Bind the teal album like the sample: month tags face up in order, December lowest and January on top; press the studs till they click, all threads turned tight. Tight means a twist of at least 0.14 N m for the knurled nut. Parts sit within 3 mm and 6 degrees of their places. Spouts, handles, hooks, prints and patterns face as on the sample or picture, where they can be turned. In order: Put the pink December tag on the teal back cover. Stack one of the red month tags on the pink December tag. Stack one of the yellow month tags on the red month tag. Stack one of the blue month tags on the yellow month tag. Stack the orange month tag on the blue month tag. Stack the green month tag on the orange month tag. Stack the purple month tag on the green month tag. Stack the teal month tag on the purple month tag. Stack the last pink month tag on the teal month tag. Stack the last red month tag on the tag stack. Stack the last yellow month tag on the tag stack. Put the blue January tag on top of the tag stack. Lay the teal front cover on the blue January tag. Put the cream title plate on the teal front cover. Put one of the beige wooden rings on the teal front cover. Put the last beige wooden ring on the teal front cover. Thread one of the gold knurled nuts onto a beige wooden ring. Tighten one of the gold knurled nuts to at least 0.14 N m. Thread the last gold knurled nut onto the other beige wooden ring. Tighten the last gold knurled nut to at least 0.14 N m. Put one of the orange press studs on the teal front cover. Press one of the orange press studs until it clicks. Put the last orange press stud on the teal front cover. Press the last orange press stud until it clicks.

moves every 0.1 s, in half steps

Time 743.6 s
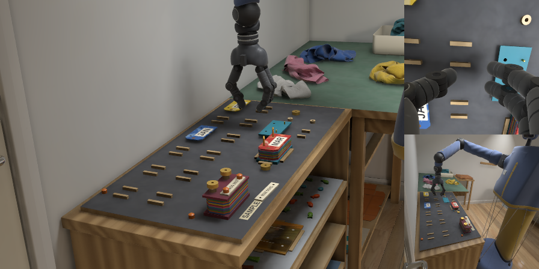C520 R528627663502600498590498456040t500468677i515530678m485530678e623497688

R481516604e500514503
R481516604
R478516604
R479518603
R481516597
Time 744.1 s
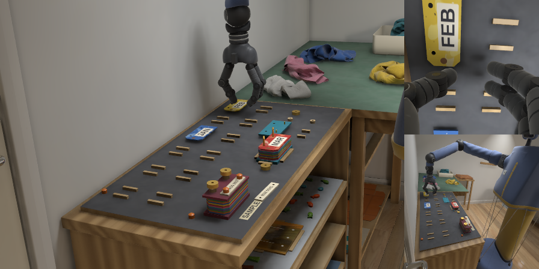C520 R523632691502600498590498456040t500468677i515530678m485530678e621500688

R483512585
R488506559
R493504535
R497498513
R500498503
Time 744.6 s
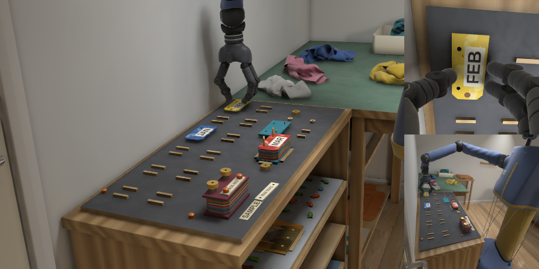C520 R520634706501600499590498456040t500468677i515530678m485530678e617503688

R500496497
hold
hold
hold
R498504499
R497510500498498499500e479508494
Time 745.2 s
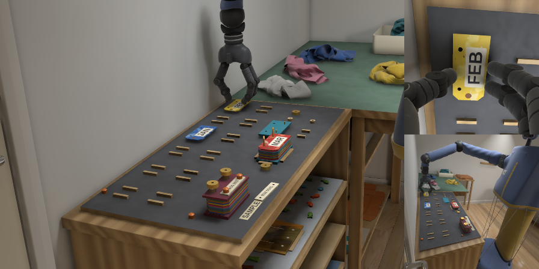C520 R520635706501600499590499456040t500468677i515530678m485530678e617503688

R498514499
R500512497500500500500
hold
R501500498
hold
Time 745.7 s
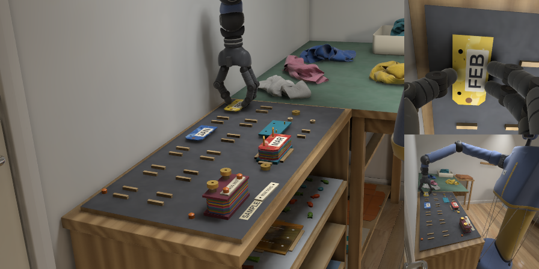C520 R519638706501600499590498456039t500468676i515530678m485530678e615504687

hold
Rt500504500i500496500m500496500
Rt500505500i500495500m500495500
Ri500495500m500495500
Rt500505500i500495500m500495500
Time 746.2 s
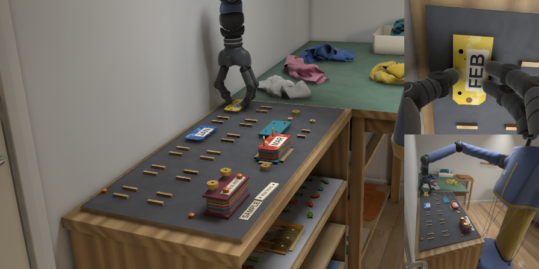C520 R519637706501600499590498456033t500472677i515527679m485527679e615504687

Rt500505500i500499500m500499500
Rt500505500
Rt500505500m500500499
Rt500501500i500497499m500497499
Rt500504498i500494498m500494498
Rt500508497i500491498m500490498
R501500496t500511496i500489497m500489497
R501488496
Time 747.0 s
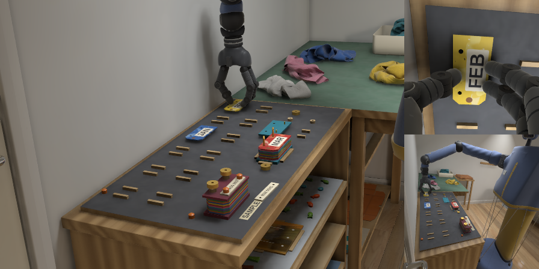C520 R519637706501600499590499456030t500475676i515527679m485527679e615504687

R500474493
R504462475
R509462452
R516470424
R521478400
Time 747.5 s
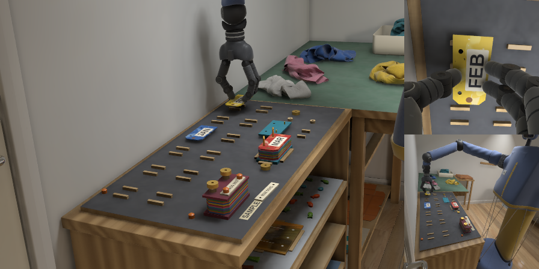C520 R521631700501600499590499456030t500475676i515527679m485527679e620500688

R521482387
R521484385e507490500
R523484384
R523484384
R523484384
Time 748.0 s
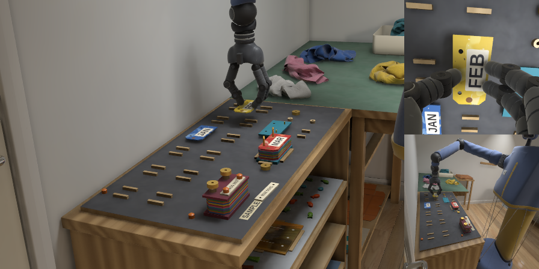C520 R527627668501600500590499456030t500475676i515527679m485527679e623497688

R521482385e488494496
R522482383e480492493
R522484383e475496490
R522486383e472500491
R522486383e464500488
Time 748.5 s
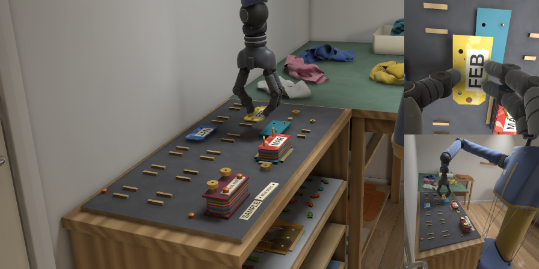C520 R533624639501600500590499456030t500475676i515527679m485527679e618494686

R522490383e460502487
R523494384e455502483
R521496390
R517496402500500500500
R513496427
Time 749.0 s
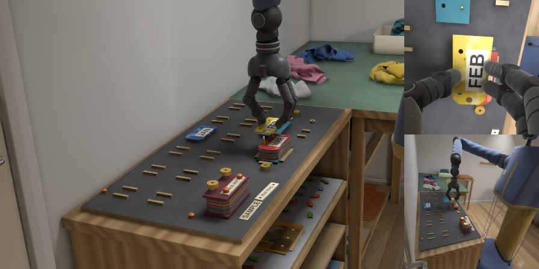C520 R539622611501600500590499456030t500475676i515527679m485527679e605494682

R510498455
R506498479
R502498491
hold
hold
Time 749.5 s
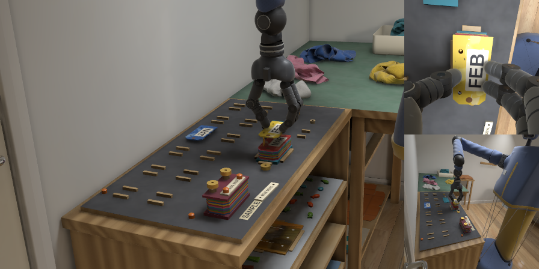C520 R540622605501600499590498456030t500475676i515527679m485527679e602494680

hold
R500502497
R500506500499500502500
R500508500
R501508498
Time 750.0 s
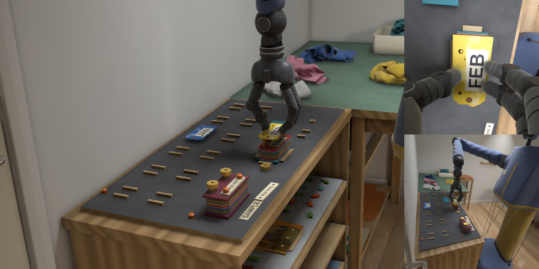C520 R540624605501600499590499456030t500475676i515527679m485527679e603496681

R501508496
R500508497
R500510497
R500510497
R501510496
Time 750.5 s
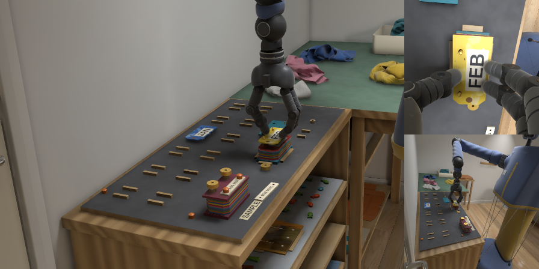C520 R540627605501600499590499456030t500475676i515527679m485527679e602498681

R501508496
R501510498e500504500
R501510498e500504500
R500508497
R501508496
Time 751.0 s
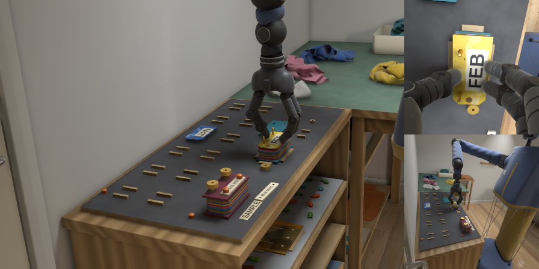C520 R540630605501600499590499456030t500475676i515527679m485527679e601499681

hold
R501500498
R500498497
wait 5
R500496497t500510497i500490497m500490497
R500492497t500505498i500495498m500494498
R501484498t500498499i500500499m500500499
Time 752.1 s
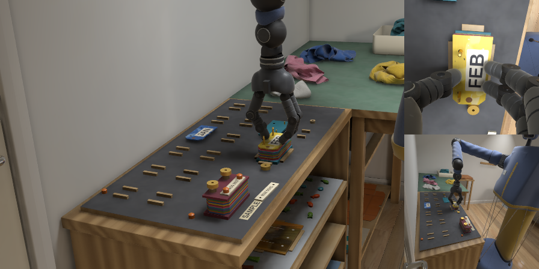C520 R540630605501600499590499456030t500474677i515527678m485527678e601499681

R501472498t500494500i500503500m500503500
R496460502t500494500i500504500m500504500
R487454507i500503500
R469466524
R450482539e503490500
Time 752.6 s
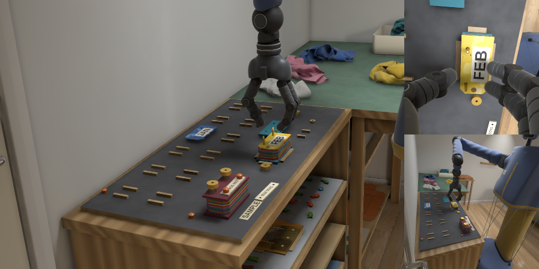C520 R537621607500600499590499456040t500468676i515530678m485530678e603494681

R433496554e494494495
R423500564501500498500t500501500
R422508566
R422514566
R423524564
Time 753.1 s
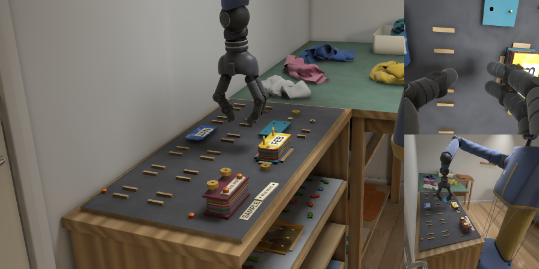C520 R517623624502600498590497456039t500469676i515530678m485530678e599495679

R423530564e463524486
R423532564e461518482
R424530563e461522482
R432530556
R439524549
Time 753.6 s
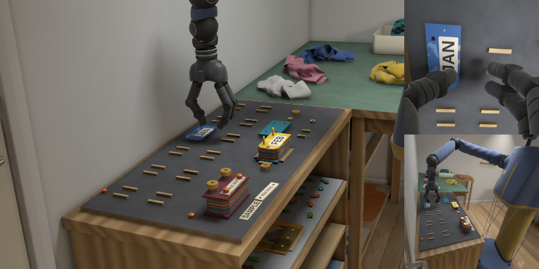C520 R497631641502600498590497456039t500469676i515530678m485530678e589500674

R458518535
R473510522
hold
R497498500
hold
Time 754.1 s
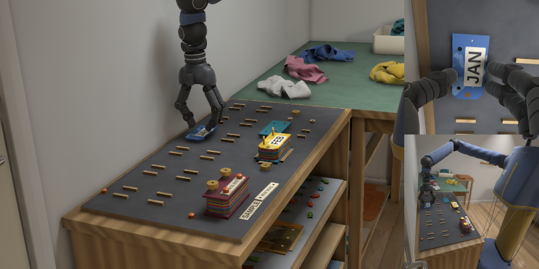C520 R491634647502600499590498456039t500469676i515530678m485530678e585503673

R500498497
R500500497501500498500
R500504497
R498510499
R498516499
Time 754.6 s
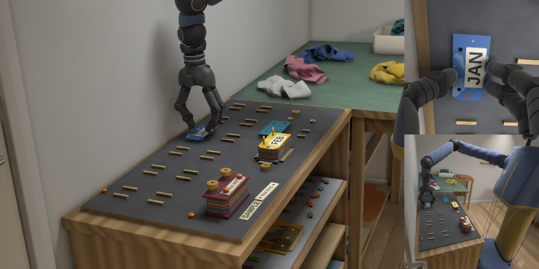C520 R490635647502600499590498456039t500469676i515530678m485530678e584504672

R501516498
R501508498
hold
hold
Rt500499501
hold
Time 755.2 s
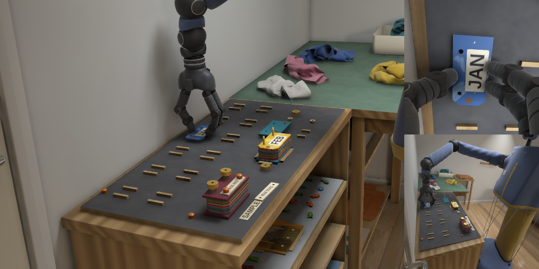C520 R490638647502600499590498456039t500469676i515530678m485531678e584505672

hold
Rt500505500i500495500m500495500
hold
Rt500506500i500495500m500495500
Rt500506500i500500499m500499500
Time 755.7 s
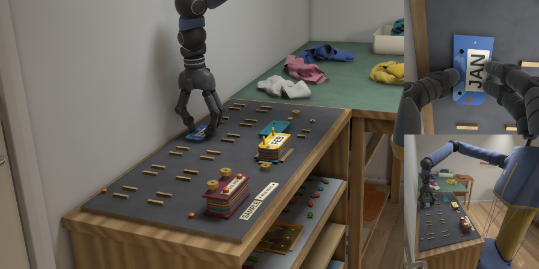C520 R490637647502600499590498456034t500472677i515528678m485528679e584505672

Rt500506500
Rt500506500
Rt500501499m500498499
Rt500505498i500497500m500495499
Rt500508497i500493499m500491498
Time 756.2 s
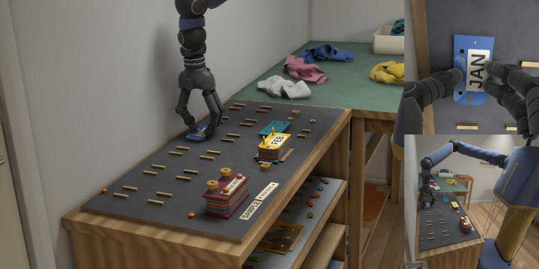C520 R490637647502600500590498456030t500476677i515529678m485528679e584505672

Rt500512496i500491498m500489497
R502494497
R502482497
R509468489
R523458477
R545458459e526476512
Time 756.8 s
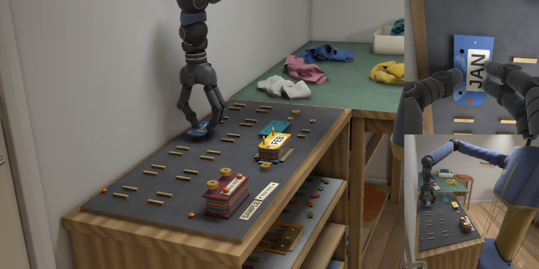C520 R492634646502600499590498456030t500476677i515529678m485528679e586502673

R565466442e535476517
R578472431e538484519
R583472425e541484519
R584472423e536484515
R584476423
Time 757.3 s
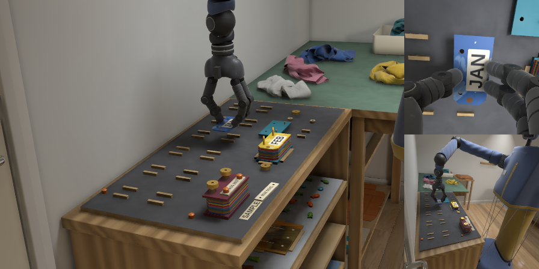C520 R512625628501600500590499456030t500476677i515529678m485528679e596496678

R584480423
R587486423
R583492425e517496508
R578494431
R562496442
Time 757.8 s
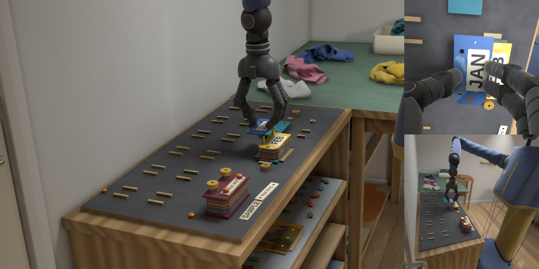C520 R534622610501600500590499456030t500476677i515529678m485528679e601494680

R543498460
R523498477
R510498490
hold
hold
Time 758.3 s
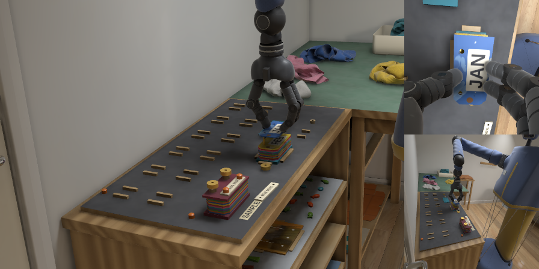C520 R540622605502600499590498456030t500476677i515529678m485528679e602494680

R500498497
hold
R497498498
R496500499
R498502499
R500506497
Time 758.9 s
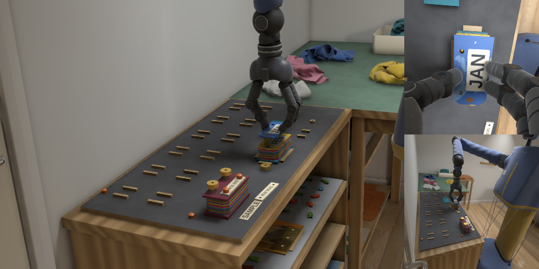C520 R539623605502600499590497456030t500476677i515529678m485528679e601495680

R500508497
R500508497
R501508498
R502508497
R501508498
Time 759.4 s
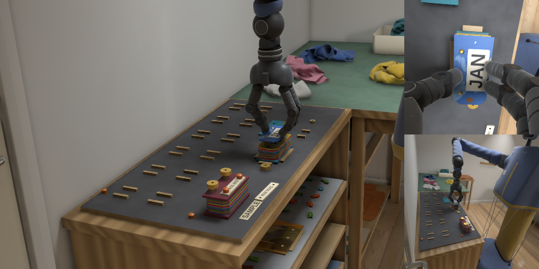C520 R539625605502600499590497456030t500476677i515529678m485528679e601497680

R500508497
R500508497
R501508496
R502508497
R501508498502500501500
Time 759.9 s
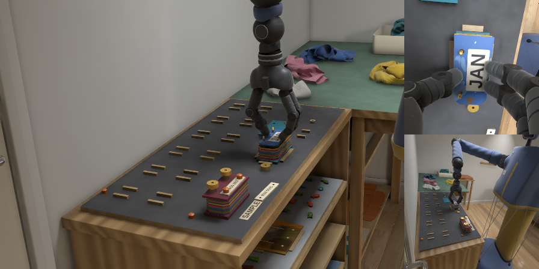C520 R539628605502600499590497456030t500476677i515529678m485528679e600499680

R500508497
R500506497e500502500
hold
hold
hold
R500496497t500511496
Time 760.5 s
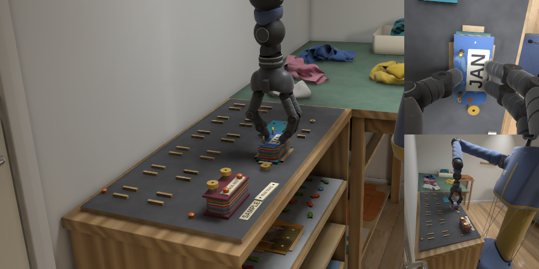C520 R539630605502600500590498456030t500476677i515529678m485528679e599499680

R500492497t500506498i500494499m500493498
R501484496t500498499i500500499m500499498
R501474498t500491500i500503500m500503499
R501462506t500491500i500504500m500505500
R502456517
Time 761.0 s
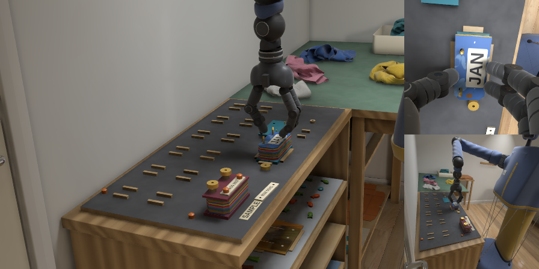C520 R539625605502600500590498456039t500469676i515530678m485530678e601496680

R507468543
R510486569e565494527
R513496591e578496530
R514502599500500500500e579504528
R513514601e579514528
